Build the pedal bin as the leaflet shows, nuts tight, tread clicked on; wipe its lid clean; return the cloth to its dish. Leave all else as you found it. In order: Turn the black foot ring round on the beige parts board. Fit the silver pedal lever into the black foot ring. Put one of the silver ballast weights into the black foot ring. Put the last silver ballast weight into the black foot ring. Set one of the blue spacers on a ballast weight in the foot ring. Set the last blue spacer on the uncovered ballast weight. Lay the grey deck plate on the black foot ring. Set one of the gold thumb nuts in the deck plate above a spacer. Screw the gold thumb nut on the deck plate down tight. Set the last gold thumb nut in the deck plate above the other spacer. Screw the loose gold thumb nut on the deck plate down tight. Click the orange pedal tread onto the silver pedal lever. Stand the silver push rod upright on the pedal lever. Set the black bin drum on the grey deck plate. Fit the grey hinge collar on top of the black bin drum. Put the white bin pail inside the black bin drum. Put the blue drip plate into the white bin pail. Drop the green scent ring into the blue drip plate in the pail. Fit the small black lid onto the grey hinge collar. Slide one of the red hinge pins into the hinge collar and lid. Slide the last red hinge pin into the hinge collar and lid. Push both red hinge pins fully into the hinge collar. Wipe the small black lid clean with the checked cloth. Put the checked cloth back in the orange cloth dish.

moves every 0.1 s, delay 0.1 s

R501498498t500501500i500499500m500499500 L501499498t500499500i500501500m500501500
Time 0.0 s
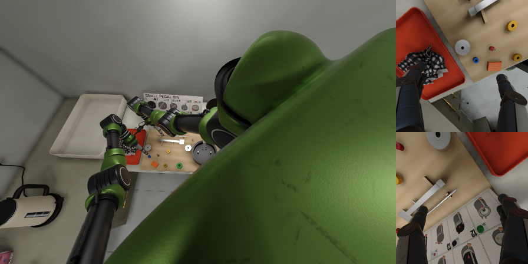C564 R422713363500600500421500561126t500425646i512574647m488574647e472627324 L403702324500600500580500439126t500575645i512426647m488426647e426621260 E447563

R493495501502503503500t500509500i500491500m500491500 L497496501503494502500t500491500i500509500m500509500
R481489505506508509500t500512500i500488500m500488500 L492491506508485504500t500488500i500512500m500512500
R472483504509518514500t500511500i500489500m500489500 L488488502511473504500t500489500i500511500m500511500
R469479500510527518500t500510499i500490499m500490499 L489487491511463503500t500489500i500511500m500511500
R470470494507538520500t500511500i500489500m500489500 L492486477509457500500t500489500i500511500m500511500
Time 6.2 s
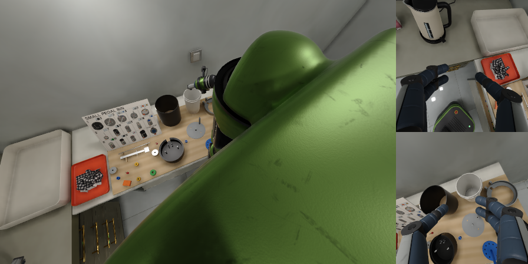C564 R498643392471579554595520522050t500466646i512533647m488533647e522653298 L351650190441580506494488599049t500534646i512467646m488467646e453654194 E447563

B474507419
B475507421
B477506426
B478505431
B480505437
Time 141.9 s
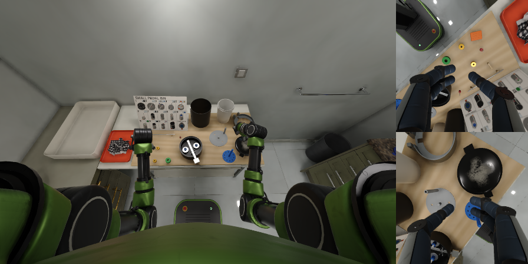C558 R567694364512597519560509420030t500476645i512523647m488523647e557655255 L421683338499600503425497566024t500521646i512480646m488480646e445656243 E500558

R441548534490505507500 L428450477501477502500
R446543531491504507500 L429451477501477502500
R454537526492504506500 L433454478501478502500
R463530521494503505500 L439458480501480502500
R472522515496502504500 L448463482501482502500
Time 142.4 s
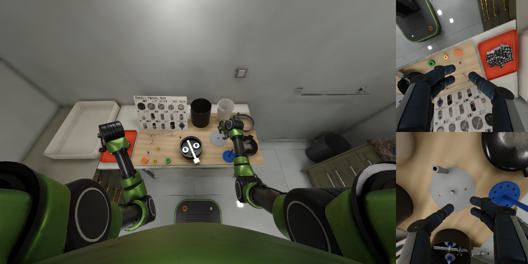C558 R545713376504600505554502416030t500476645i512523647m488523647e555651272 L394664329496600505409495540024t500521646i512480646m488480646e442655251 E500558

R481516510497502503500 L457469485501486501500
R488509506 L468476488501489501500
L477483491501492501500
L487490494
hold
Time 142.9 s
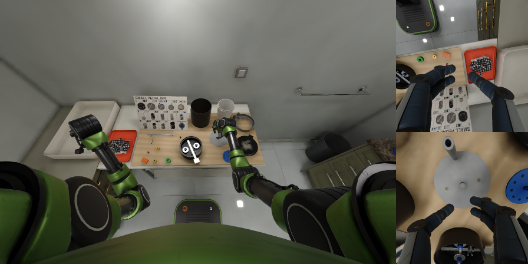C558 R537719381500600500552500415030t500476645i512523647m488523647e553648281 L377653323494600506403493522024t500521646i512480646m488480646e434653260 E500558

hold
hold
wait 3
R501499499 L502499499
hold
hold
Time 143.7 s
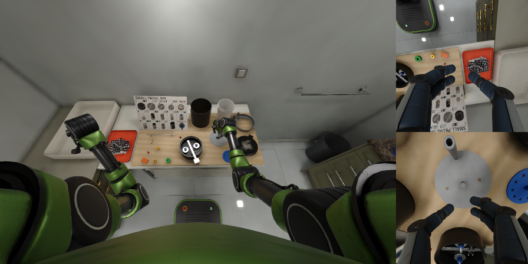C558 R536720381500600500552500415030t500476645i512523647m488523647e553648281 L375652323493600506402492520024t500521646i512480646m488480646e433653261 E500558

hold
R501500499
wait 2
R505504501
R510509503
R517517506
R520523508
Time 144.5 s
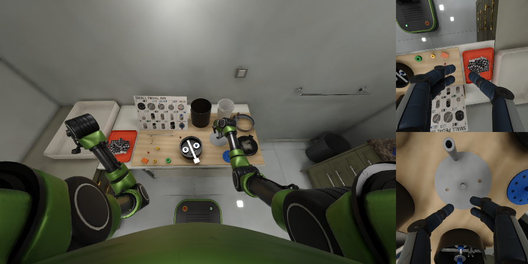C558 R538721382500600500552500414030t500476645i512523647m488523647e553648282 L376652323493600506402492520024t500521646i512480646m488480646e433653261 E500558

R518527507
R513528504
R507526502
R503522500
R502514499
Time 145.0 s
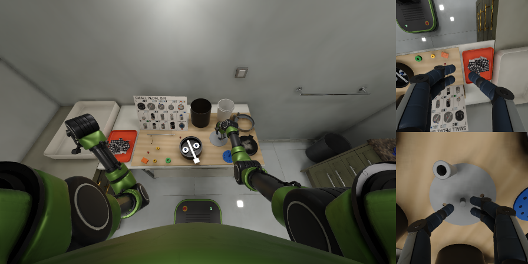C558 R543731384500600500552500415030t500476645i512523647m488523647e555645288 L376652323493600506402492520024t500521646i512480646m488480646e433653261 E500558

R501507499
hold
hold
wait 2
Rt500505500i500495500m500495500
hold
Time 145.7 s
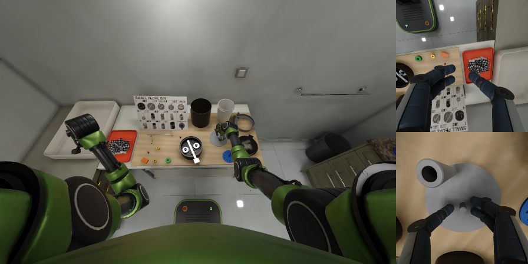C558 R544735384500600500552500415030t500476645i512523647m488523647e555643290 L376652323493600506402492520024t500521646i512480646m488480646e433653261 E500558

Ri500495500m500495500
Rt500505500i500495500m500495500
Rt500505500i500495500m500495500
Ri500495500m500495500
Rt500505500i500495500m500495500
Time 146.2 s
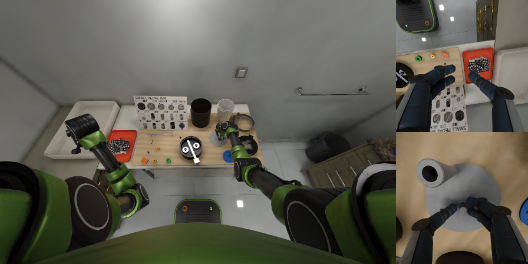C558 R544735384500600500552500415016t500483645i512516647m488516647e555643290 L376652323493600506402492520024t500521646i512480646m488480646e433653261 E500558

Rt500505500i500495500m500495500
Rt500505500i500495500m500495500
Rt500499500i500495500m500499500
Ri500495500
Rt500502499i500499500m500497499
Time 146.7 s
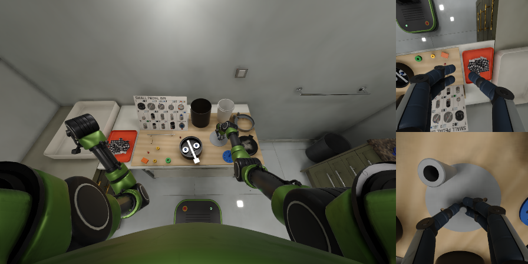C558 R544735384500600500552500415006t500488646i512509647m488512648e555643290 L376652323493600506402492520024t500521646i512480646m488480646e433653261 E500558

Rt500508497i500497498m500494498
Rt500512495i500494496m500490496
Rt500514494i500492496m500488495
Rt500508497i500496498m500490496
Ri500499500
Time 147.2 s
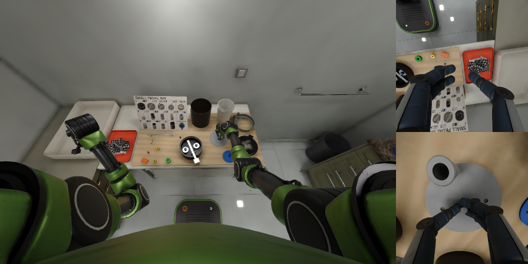C558 R544735384500600500552500415000t500490644i512503644m488512647e555643290 L376652323493600506402492520024t500521646i512480646m488480646e433653261 E500558

Ri500501501m500489496
hold
hold
R500492498
R500484498
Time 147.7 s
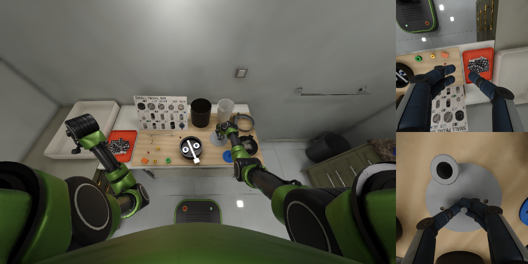C558 R544735384500600500552500415001t500490645i512504645m488511647e555643290 L376652323493600506402492520024t500521646i512480646m488480646e433653261 E500558

R500472498500498500500
R500463498500494500500 L501499498
R500455498500488500500
R498453497500482500500
R491458493500478500500t500508497i500499499m500488495
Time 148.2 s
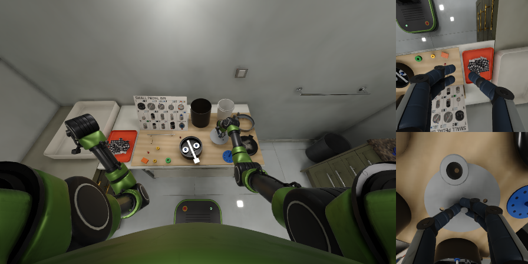C558 R543723384500600500558500419001t500490645i512504645m488512647e555646286 L376652323493600506402492520024t500521646i512480646m488480646e433653261 E500558

R483467488500476500500t500510496i500498499m500487494
R470479480500475500500t500511495i500497498m500485493
R459488473500474500500i500497499
R446495465500470500500
R437497459499466500500t500508497i500499500m500487495
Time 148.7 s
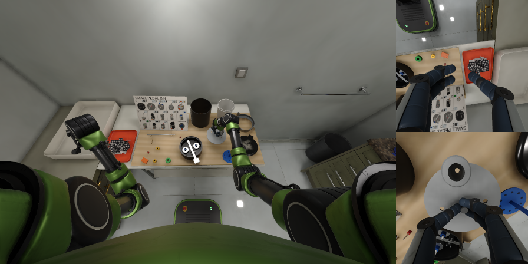C558 R534712378500600501581500442000t500491644i512504645m488511647e554648282 L376652323493600506402492520024t500521646i512480646m488480646e433653261 E500558

R429499454499462500500t500506497i500501500m500488495
R425499452499460500500t500508497i500499500m500487495
R427500453500461501500t500509496m500486494
R432500456500464501500t500510496i500497499m500485494
R442499462500469501500
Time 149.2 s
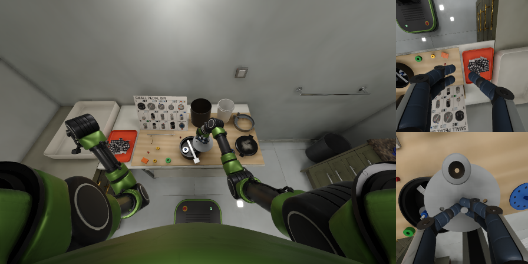C558 R506712361501600501599499489000t500491644i512504645m488511647e548650276 L376652323493600506402492520024t500521646i512480646m488480646e434653261 E500558

R452499468499474501500
R464499475499481501500i500498499m500485493
R474499482499486501500t500508497i500499500m500486494
R485500489t500507498i500501501m500488495
hold
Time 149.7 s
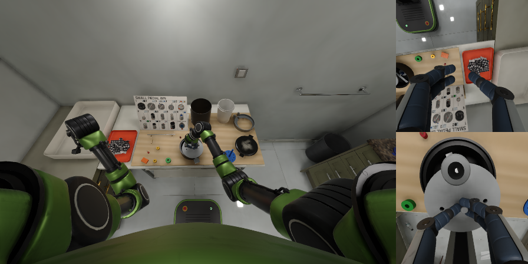C558 R489712350500600500598500519000t500490645i512504645m488511647e542649275 L376652323493600506402492520024t500521646i512480646m488480646e434653261 E500558

Rt500507497i500501500
hold
hold
hold
R500500504501498499500
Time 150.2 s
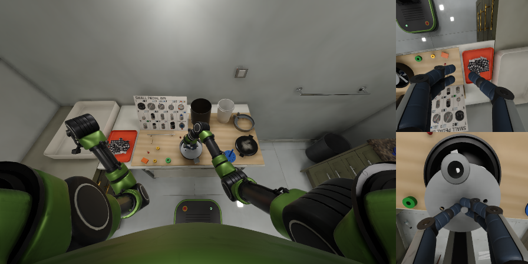C558 R488712349500600500598500521000t500491645i512504645m488511647e542649275 L376652323493600506402492520024t500521646i512480646m488480646e434653261 E500558

R498501509501496499500
R496503517501494498500
R496506521501492497500
R496508522501493497500
R497510518501494498500
